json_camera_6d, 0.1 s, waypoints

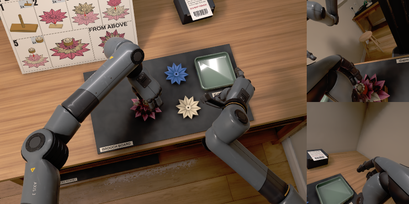R 226 -47 1191, -18 -9 98, 69 -72 6, 71, tips 17 -13 122, 29 105 124, 6 44 75, -13 40 67. L -23 -4 1268, 3 36 93, -76 -60 26, 30, tips 17 -24 124, 26 -71 125, 6 -70 124, -13 -40 66. Camera 1280, 1 -33 -94
{"right": {"position": [0.226, -0.047, 1.191], "rotation": [-0.696, -0.691, -0.196, 0.694, -0.717, 0.063], "gripper": 0.071, "thumb": [0.017, -0.013, 0.122], "index": [0.029, 0.105, 0.124], "middle": [0.006, 0.044, 0.075], "ring": [-0.013, 0.040, 0.067]}, "left": {"position": [-0.023, -0.004, 1.268], "rotation": [-0.651, 0.717, -0.250, -0.758, -0.600, 0.255], "gripper": 0.030, "thumb": [0.017, -0.024, 0.124], "index": [0.026, -0.071, 0.125], "middle": [0.006, -0.070, 0.124], "ring": [-0.013, -0.040, 0.066]}}

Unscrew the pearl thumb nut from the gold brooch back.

{"right": {"position": [0.226, -0.047, 1.190], "rotation": [-0.703, -0.685, -0.192, 0.689, -0.723, 0.054], "gripper": 0.071, "thumb": [0.017, -0.013, 0.122], "index": [0.029, 0.106, 0.124], "middle": [0.006, 0.043, 0.075], "ring": [-0.013, 0.040, 0.067]}, "left": {"position": [-0.024, -0.003, 1.269], "rotation": [-0.697, 0.676, -0.240, -0.717, -0.642, 0.272], "gripper": 0.018, "thumb": [0.017, -0.029, 0.124], "index": [0.025, -0.063, 0.125], "middle": [0.006, -0.064, 0.125], "ring": [-0.013, -0.040, 0.066]}}
